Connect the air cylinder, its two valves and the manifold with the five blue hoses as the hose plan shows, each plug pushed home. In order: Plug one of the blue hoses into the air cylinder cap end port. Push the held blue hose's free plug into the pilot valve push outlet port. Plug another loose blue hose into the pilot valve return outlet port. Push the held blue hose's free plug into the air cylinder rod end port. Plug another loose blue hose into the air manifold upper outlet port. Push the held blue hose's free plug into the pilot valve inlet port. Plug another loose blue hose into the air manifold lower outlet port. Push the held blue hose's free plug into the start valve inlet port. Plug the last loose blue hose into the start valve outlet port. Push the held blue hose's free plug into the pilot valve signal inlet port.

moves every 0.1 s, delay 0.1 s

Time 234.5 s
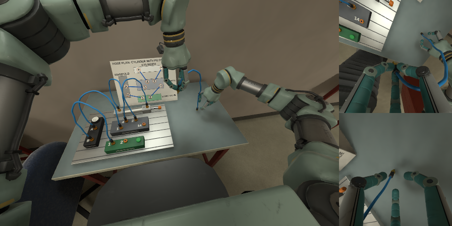C549 R553629376479595524557531424044t500470647i526515647m474515647e611571308 L509567338514599501540493591008t500512646i510495646m489493646e440513301 E490548

hold
hold
R497504500t500505500i496498500m504498500
R494510501t500503499i496498499m504498499
R490518503500500501500t500508497i489494496m511494496
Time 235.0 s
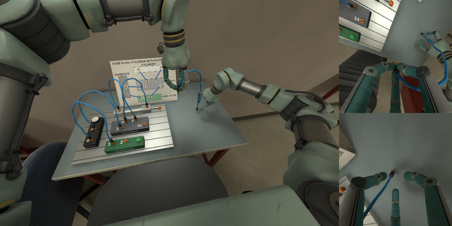C549 R552629376480595525558532425043t500471647i526514647m474515647e610571308 L509567338514599501540493591008t500512646i510495646m489493646e440513301 E490548

R488522505499501502500t500503499i497498499m503498499
R488521505t500507498i492495497m508495497
R489517504500500502500t500499501i500500501m500500501
R493510502t500497502i504503502m496502502
hold
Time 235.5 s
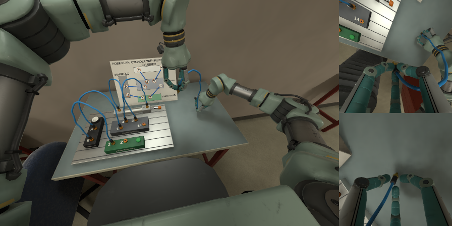C549 R548638378478595524557532424024t500479645i516509644m483510644e606576310 L509567338514599501540493591008t500512646i510495646m489493646e440513300 E490548

hold
Rt500504500i497498500m503498500
Rt500505500m504498500
Rt500505500
Rt500505500i496498500m504498500
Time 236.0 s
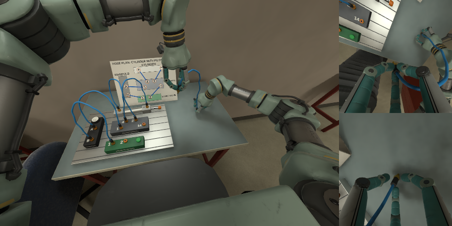C549 R547640379477594524557533425028t500478647i519511646m481511646e606577310 L509567338514599501540493591008t500512646i510495646m489493646e440513301 E490548

Rt500505500i497498500m504498500
Rt500505500i496498500m504498500
Rt500505500i496498500m504498500
Rt500505500i496498500m504498500
Rt500505500i496498500m504498500
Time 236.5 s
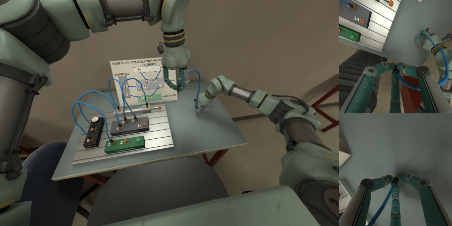C549 R547640379477594524557533425015t500486647i514508646m486508646e606577310 L509567338514599501540493591008t500512646i510495646m489493646e440513301 E490548

Rt500500499i496498500m502499500
Rt500504498i496497498m504497498
Rt500510495i489493493m512492493
Rt500517492i483490488m518489488
Rt500517491i482490487m519488487
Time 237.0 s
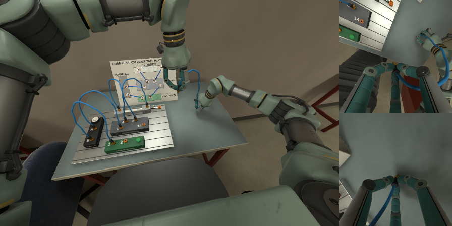C549 R547640379477594524557533425009t500488647i511506646m488507646e606577310 L509567338514599501540493591008t500512646i510495646m489493646e440513301 E490548

Rt500516491
hold
hold
R497490497499501501500 L493502494500496499500
R495480494498502502500 L486507490501491499500
R492466492497504503500 L477513484501485499500
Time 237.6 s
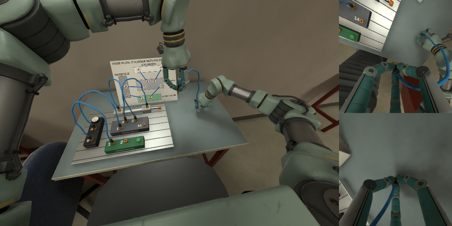C549 R547639378477594524556533424008t500489646i510506646m489507646e606577310 L509568338514599501540493592008t500512646i510495646m489493646e440513300 E490548

R489458490497504504500 L471516480501480498500
R487453489496505505500 L468518477501478498500
R486453487496505506500 L467519476501477498500
R482456483496505506500 L467520476501477498500
R478460480496505506500 L467520476501476498500
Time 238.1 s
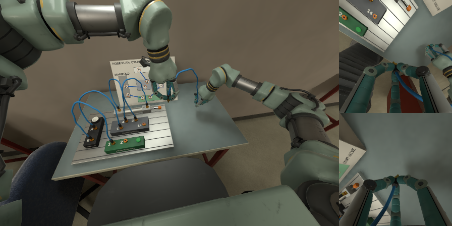C549 R543623375472594521549532419008t500489646i510506646m489507646e607570311 L497575330515599507513491599008t500512646i510495646m489493646e424516299 E490548

R473466475496505506500 L466519477501476498500
R469473472495505506500 L466519477500476498500
R466480470496504505500 L466520477500476498500
R464484469496504505500 L467520476500476498500
R463487468496504505500 L467520477501476499500
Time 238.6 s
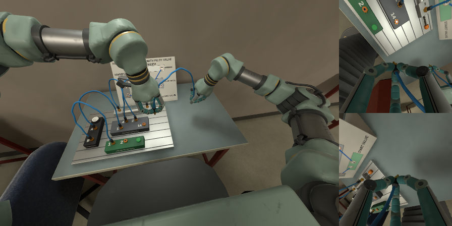C549 R531609365466592518540531414008t500489646i510506646m489507646e607566312 L483584321515598514477490597008t500512646i510495646m489493646e407521295 E490548

R463487467496504505500 L466520477501476499500
R463487467497504505500 L464522479501476499500
R463487467497504504500 L460524481501477498500
R463488467497504504500 L454529485501477498500
R463488467496504505500 L449533490501478498500
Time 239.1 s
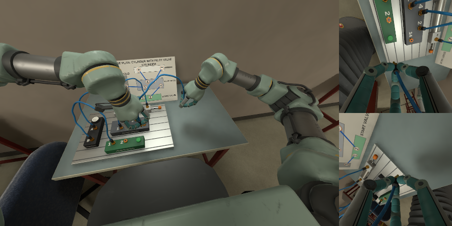C549 R516604351460591515533529410008t500489646i510506646m489507646e602568316 L469593312511597520445489583008t500512646i510495646m489493646e394526288 E490548

R464488467496504505500 L449536495500480499500
R464488467496504505500 L454537499500483499500
R464487468497504505500 L467536504500488500500
R465487468497503505500 L481533507e489522494
R470489472497503504500i483489489m517487488 L492527509e499515502
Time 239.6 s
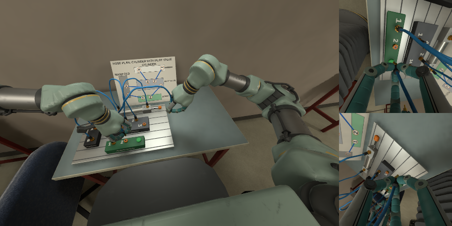C549 R500600337455588513525526407008t500489646i510506645m489507646e593569321 L449609311507597523424491564008t500512646i510495646m489493646e379539278 E490548

R477492478497502503500 L498520508
R486494486 L500511505t500487493m517512489
L501504501501500500500
R499498497500500501500
hold
